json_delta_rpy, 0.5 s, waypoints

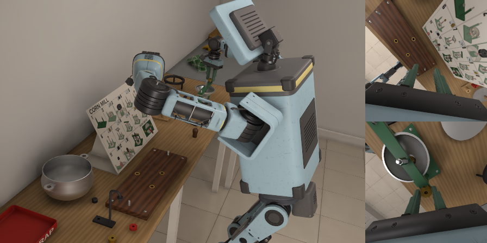R 514 -563 174, 1 1 -100, 97 -22 0, 29. L 475 179 278, 1 0 -100, 76 -65 1, 39. Base. Camera -292 1449 1020, 38 -80 -47, -88 -47 10

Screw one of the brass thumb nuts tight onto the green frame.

{"right": {"position": {"x": 0.5, "y": 1.2, "z": -0.1}, "rotation": {"roll": 0.4, "pitch": 0.4, "yaw": -45.0}, "grip": 0.00}, "left": {"position": {"x": 0.3, "y": 0.3, "z": -0.3}}, "base": {"forward": 0.0, "left": 0.1, "turn_left": 0.0}}
